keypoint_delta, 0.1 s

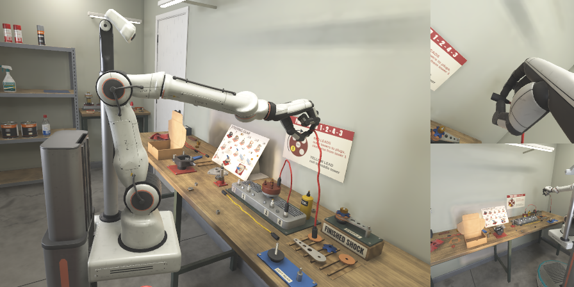R 377 217 997, 72 69 5, 65 -69 31, 2, tips 26 50 154, 26 81 156, 9 64 89, -15 61 80, -31 60 72. Base. Camera 681, 2 27 96, 100 -8 0

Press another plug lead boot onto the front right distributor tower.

R481512524515485503506491504t502518492i503483490m500500500r500500500l501500500 B500500500
